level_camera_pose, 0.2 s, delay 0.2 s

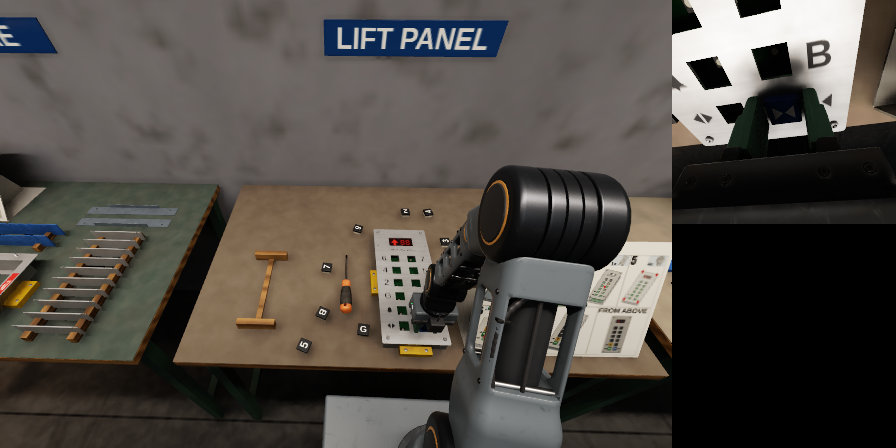R 224 704 336, 0 100 1, 100 0 -4, 36. Base. Camera 758, 0 72 70, 100 0 0
R556676334500600501600500496036 B500500500

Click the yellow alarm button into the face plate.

R556669334
